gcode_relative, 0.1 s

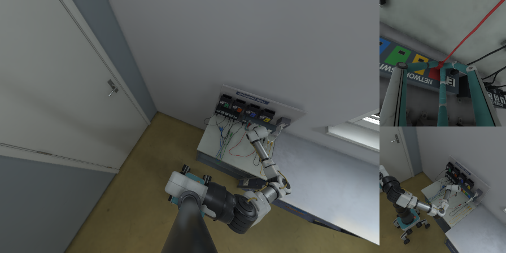R 746 -269 831, 57 16 -80, -8 99 14, 6, tips 0 -19 196, 4 2 199, -4 2 199. Base. Camera 36 17 1943, 38 18 -91, 41 -91 0

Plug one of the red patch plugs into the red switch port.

G91 G1 X0.0 Y0.0 Z0.0 A0.0 B0.0 C0.0 S15.6
M100 (thumb) 0.0 -2.1 -0.1
